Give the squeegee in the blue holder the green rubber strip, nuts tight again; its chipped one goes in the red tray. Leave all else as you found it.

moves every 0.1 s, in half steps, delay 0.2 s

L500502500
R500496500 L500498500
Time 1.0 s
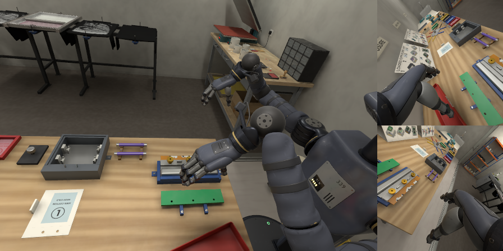C537 R547606435500600500401500484096t515488623i521606624m504606625r487607622l472604602e615608484 L527604334500600500599500516096t515512623i521394624m504394625r487393622l472396602e583600278

R500486500e500486500 L500488500e500486500
R500474500e501470501 L501472499e500470500
R501460499e500460500 L501458499e500458500
R501450499e494456497 L501448499e500452503
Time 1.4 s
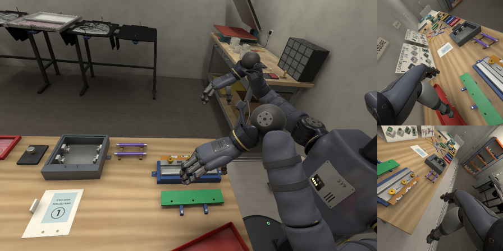C537 R547603435500600500401500484096t515488623i521606624m504606625r487607622l472604602e615605484 L527600334500600500599500516096t515512623i521394624m504394625r487393622l472396602e583597278

R500450500e494456497 L500450500e500452503
R500456500e499458499 L500458500e500456500
R500460500e500458500 L501462501e500458500
R501462499e500460500 L501460501e500458500
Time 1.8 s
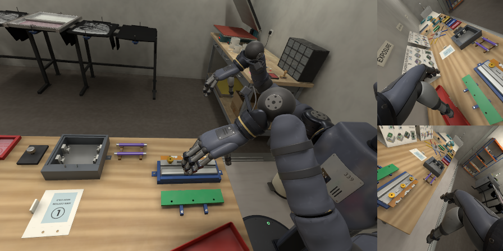C537 R547593435500600500401500484096t515488623i521606624m504606625r487607622l472604602e614596483 L527590334500600500599500516096t515512623i521394624m504394625r487393622l472396602e583587278

R501462499e501460501 L500460500e500460500
R500460500e501458501 L500460500e500458500
R500458500e501456501 L501460499e500458500
R500462500e501460501 L501462499e500460500
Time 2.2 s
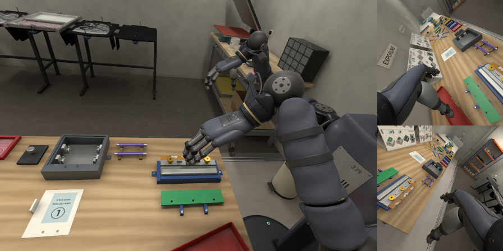C537 R547584435500600500401500484096t515488623i521606624m504606625r487607622l472604602e614587483 L527581334500600500599500516096t515512623i521394624m504394625r487393622l472396602e583578278

R500464500e501462501 L500464500e500462500
R500468500e504462501 L500466500e499464499
R500474500e510462504 L500474500e498470496
R501488499
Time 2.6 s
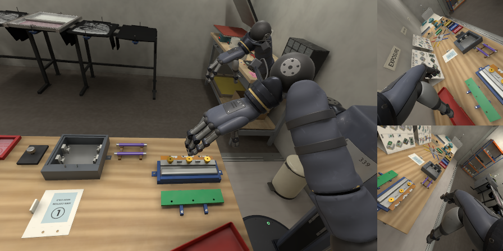C537 R547577435500600500401500484096t515488623i521606624m504606625r487607622l472604602e614581483 L527574334500600500599500516096t515512623i521394624m504394625r487393622l472396602e583572278

R501498499
L499502499
hold
hold
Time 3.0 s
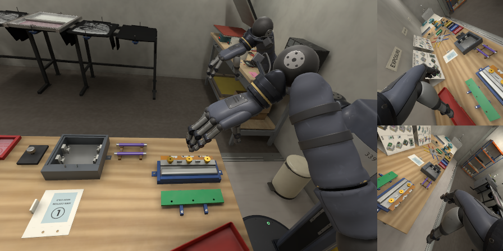C537 R548574435500600500401500484096t515488623i521606624m504606625r487607622l472604602e616576484 L527572334500600500599500516096t515512623i521394624m504394625r487393622l472396602e582568278

hold
B500500497
R500500500 B500500491
B500500482
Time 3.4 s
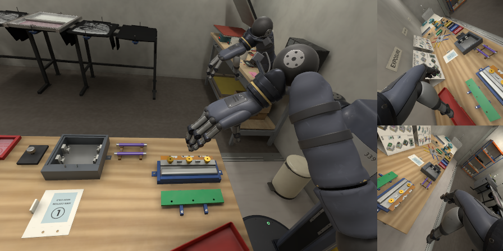C537 R548574435500600500401500484096t515488623i521606624m504606625r487607622l472604602e616576484 L527571334500600500599500516096t515512623i521394624m504394625r487393622l472396602e582568278

B500500474
R503502503 L502500504 B500500466
R503500503 B500500459
R503500503 B500500452
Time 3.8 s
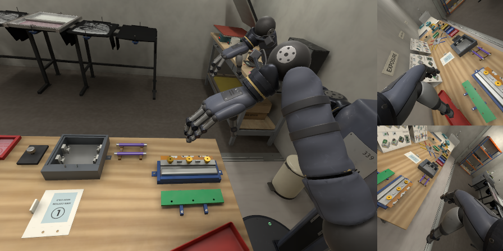C537 R553574444500600500400500491096t515488623i521606624m504606625r487607622l472604602e625576487 L526571344500600500600500509096t515512623i521394624m504394625r487393622l472396602e577568285

B500500446
L501502501 B500500440
B500500435
R501502501 B500500430
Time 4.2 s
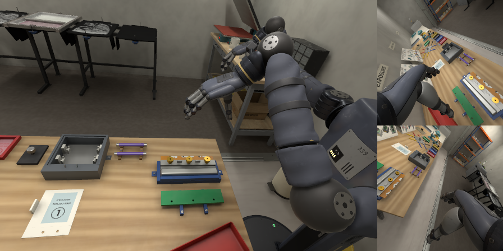C537 R569574461500600500400500507096t515488623i521606624m504606625r487607622l472604602e646576493 L526571367500600500600500493096t515512623i521394624m504394625r487393622l472396602e568568300

L501500501 B500500425
B500500421
R503500500 B500500419
B500500417
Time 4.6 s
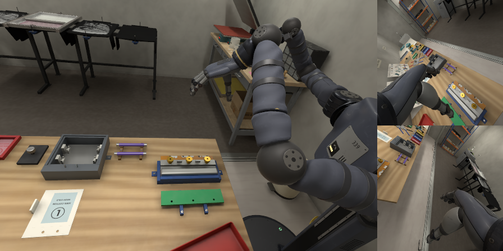C537 R595574481500600500404500528096t515488623i521606624m504606625r487607622l472604602e677576495 L533571398500600500596500472096t515512623i521394624m504394625r487393622l472396602e559568324

B500500415
B500500414
B500500414
B500500415
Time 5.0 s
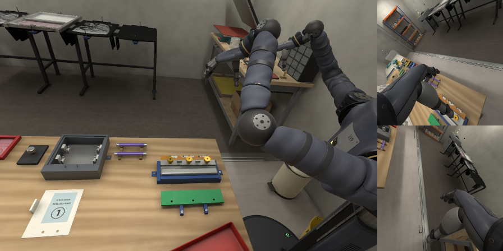C537 R629574496500600500414500551096t515488623i521606624m504606625r487607622l472604602e712576489 L548571431500600500586500449096t515512623i521394624m504394625r487393622l472396602e555567353

B500500417
B500500419
B500500422
B500500426
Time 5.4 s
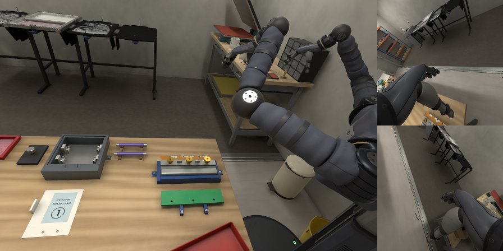C537 R665574502500600500429500571096t515488623i521606624m504606625r487607622l472604602e744576475 L571571459500600500571500429096t515512623i521394624m504394625r487393622l472396602e558567381

B500500431
B500500436
B500500442
B500500448
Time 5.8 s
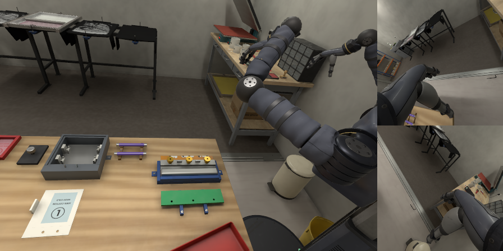C537 R696574500500600500445500584096t515488623i521606624m504606625r487607622l472604602e768576457 L595571477500600500555500416096t515512623i521394624m504394625r487393622l472396602e566567404

R497502500 B500500455
L496502499 B500500461
B500500469
R496500499 B500500476
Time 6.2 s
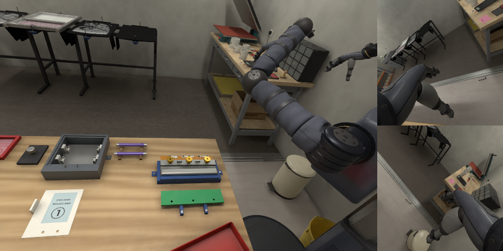C537 R716574495500600500458500591096t515488623i521606624m504606625r487607622l472604602e781576442 L613571487500600500543500410096t515512623i521394624m504394625r487393622l472396602e574567418

B500500485
L497502497 B500500492
R497500500 B504500498
B512500500
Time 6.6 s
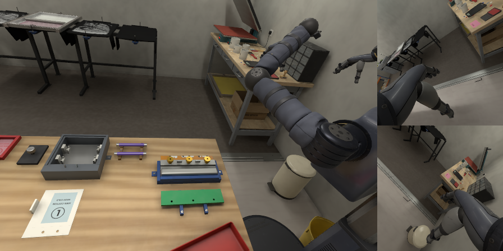C537 R723574492500600500462500593096t515488623i521606624m504606625r487607622l472604602e785576437 L619571489500600500538500407096t515512623i521394624m504394625r487393622l472396602e577568423

L497502503 B523500501
B534500501
B544500501
B552500500
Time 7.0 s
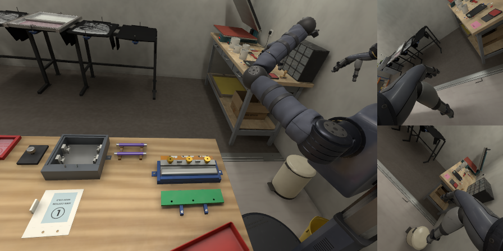C537 R719574500500600500462500593096t515488623i521606624m504606625r487607622l472604602e782576445 L616571496500600500538500407096t515512623i521394624m504394625r487393622l472396602e574568431

B558500500
B563500500
B567500500
B569500500
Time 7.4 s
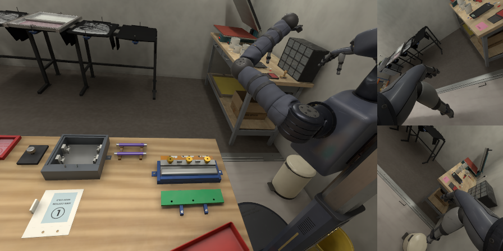C537 R711574519500600500462500593096t515488623i521606624m504606625r487607622l472604602e775576461 L608571516500600500538500407096t515512623i521394624m504394625r487393622l472396602e567568447

B568500500
B566500500
B562500500
R501500496 B556500500
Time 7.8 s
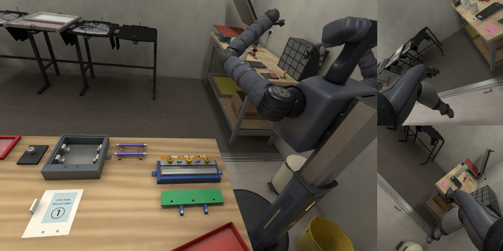C537 R700574547500600500462500593096t515488623i521606624m504606625r487607622l472604602e764576488 L597572543500600500538500407096t515512623i521394624m504394625r487393622l472396602e556568473

B548500500
B539500500
B529500500
B518500500
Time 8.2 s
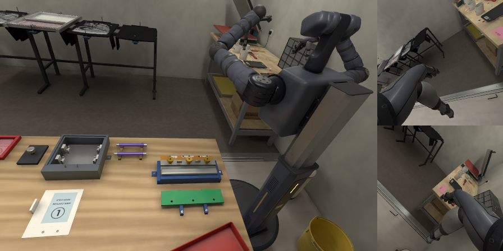C537 R691574570500600500462500593096t515488623i521606624m504606625r487607622l472604602e754576514 L588572567500600500538500407096t515512623i521394624m504394625r487393622l472396602e546568499

B508500501
B504500503
B505500508
B510500513
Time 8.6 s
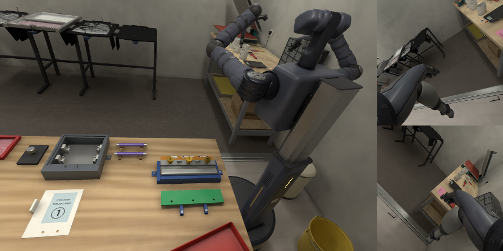C537 R689574574500600500462500592096t515488623i521606624m504606625r487607622l472604602e751576519 L586571570500600500538500408096t515512623i521394624m504394625r487393622l472396602e544568504

B515500519
B520501525
L494504503 B524501531
B527501535
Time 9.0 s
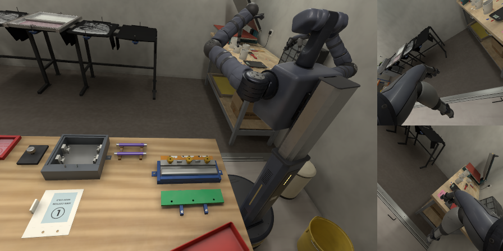C537 R679574582500600500457500590096t515488623i521606624m504606625r487607622l472604602e745576530 L576571573500600500543500410096t515512623i521394624m504394625r487393622l472396602e538568504

R496500499 B531501538
B535502544
B539502550
L494504503 B543502554
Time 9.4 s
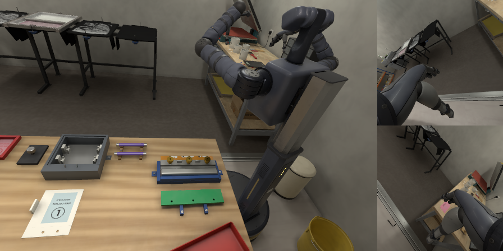C537 R660574595500600500449500586096t515488623i521606624m504606625r487607622l472604602e733576547 L559571576500600500552500414096t515512623i521394624m504394625r487393622l472396602e529568504

B547502557
R497502500 L496502499 B550503563
B552503567
B555504570
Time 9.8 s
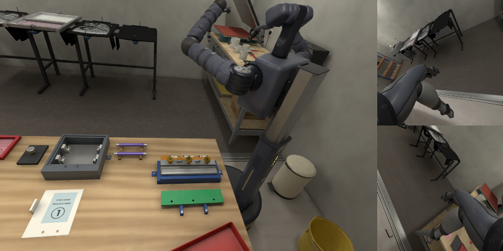C537 R619574615500600500433500574096t515488623i521606624m504606625r487607622l472604602e696576585 L523571577500600500567500426096t515512623i521394624m504394625r487393622l472396602e506568501

R496500499 L497502497 B558504572
B560505576
B562505577
B564505580
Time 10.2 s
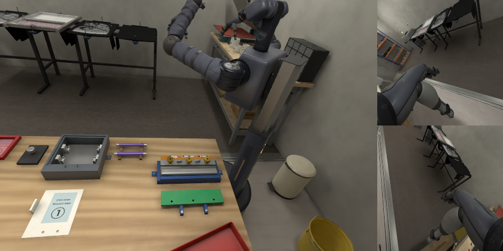C537 R576574628500600500420500561096t515488623i521606624m504606625r487607622l472604602e663576608 L489571572500600500580500439096t515512623i521394624m504394625r487393622l472396602e489568494

R498500496 B565505581
R498500496 B567506584
B568506585
B569506585
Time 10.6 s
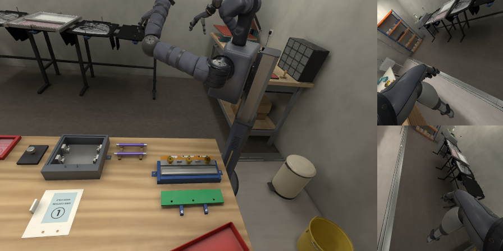C537 R510574630500600500407500537096t515488623i521606624m504606625r487607622l472604602e592576637 L441571553500600500593500464096t515512623i521394624m504394625r487393622l472396602e460568476

B569506586
L501500496 B569506587
B569506586
B568506586
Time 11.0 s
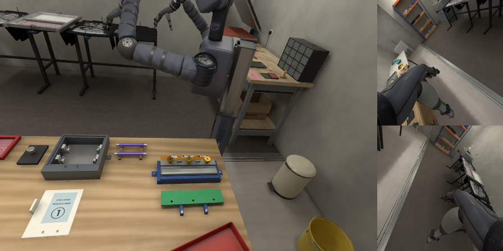C537 R456574619500600500401500514096t515488623i521606624m504606625r487607622l472604602e543576644 L407571528500600500599500486096t515512623i521394624m504394625r487393622l472396602e445568461

B568506585
B567506584
B566506582
B564506580
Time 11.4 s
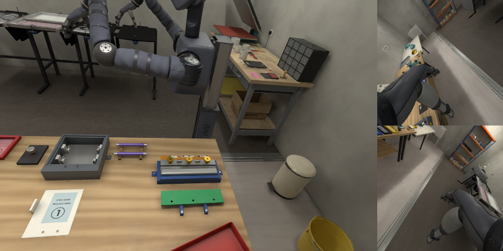C537 R394574587500600500401500485096t515488623i521606624m504606625r487607622l472604602e462576634 L373571486500600500599500515096t515512623i521394624m504394625r487393622l472396602e428568429

B563506577
B561505574
B558505570
B555505566
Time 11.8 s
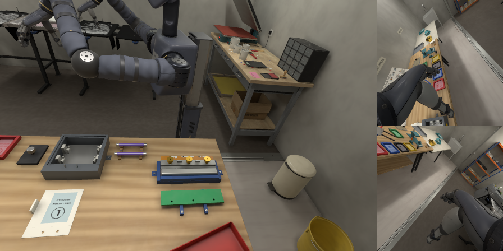C537 R351574547500600500408500462096t515488623i521606624m504606625r487607622l472604602e406576610 L355571444500600500592500538096t515512623i521394624m504394625r487393622l472396602e422568402

B553504562
B550504557
R504500501 B547503553
L501500501 B544503550
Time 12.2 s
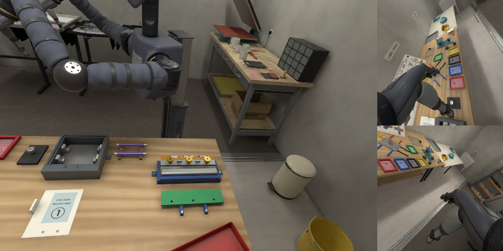C537 R323574506500600500417500444096t515488623i521606624m504606625r487607622l472604602e364576579 L349571406500600500582500557096t515512623i521394624m504394625r487393622l472396602e423568379

R503500503 B540502544
B536502540
B533501534
L503500503 B529501530
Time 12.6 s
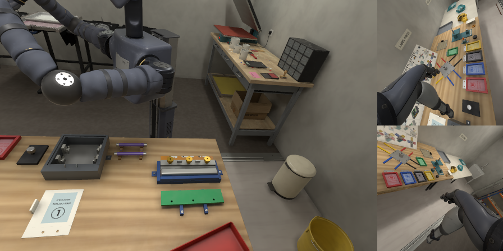C537 R308574472500600500427500431096t515488623i521606624m504606625r487607622l472604602e337576550 L349571377500600500572500569096t515512623i521394624m504394625r487393622l472396602e427568362

B525501525
R502500504 B520501521
L502500504 B516500515
B512500511
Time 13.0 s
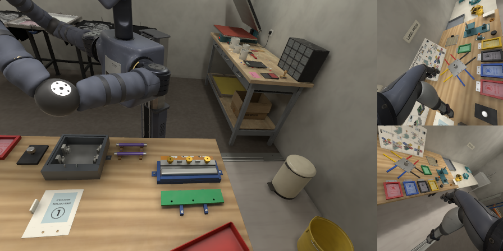C537 R302574452500600500434500425096t515488623i521606624m504606625r487607622l472604602e325576534 L351571361500600500566500575096t515512623i521394624m504394625r487393622l472396602e429568354

B508500509
L500500503
B501500505
B500500510
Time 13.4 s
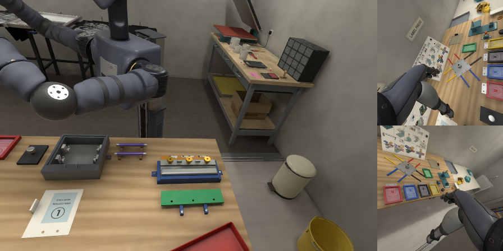C537 R299574444500600500436500423096t515488623i521606624m504606625r487607622l472604602e319576525 L351572354500600500564500577096t515512623i521394624m504394625r487393622l472396602e429568349

B500500518
B499500526
R501502496 L503502494 B500500532
B500500538
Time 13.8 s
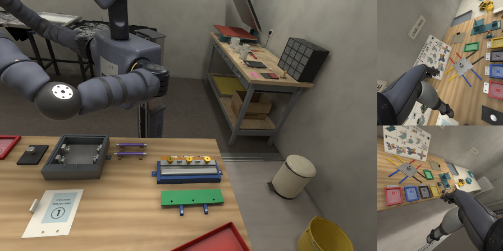C537 R300574440500600500438500421096t515488623i521606624m504606625r487607622l472604602e318576523 L354571352500600500562500579096t515512623i521394624m504394625r487393622l472396602e432568348

B500500543
R501502499 B500500549
B500500555
L503502500 B499500561
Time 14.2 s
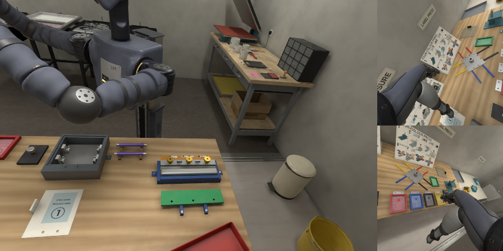C537 R305574420500600500449500414096t515488623i521606624m504606625r487607622l472604602e311576503 L370571340500600500550500586096t515512623i521394624m504394625r487393622l472396602e449568347

R503500497 B499500565
B500500570
L503500500 B500500574
B499500577
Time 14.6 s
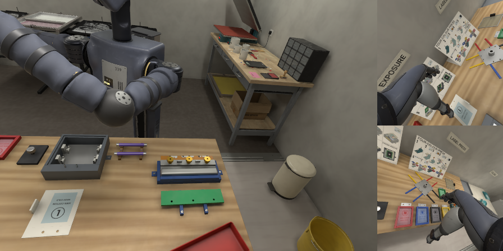C537 R316574394500600500467500406096t515488623i521606624m504606625r487607622l472604602e305576476 L395571328500600500533500594096t515512623i521394624m504394625r487393622l472396602e471568350

B499500580
B499500583
B500500586
L503502500 B500500587
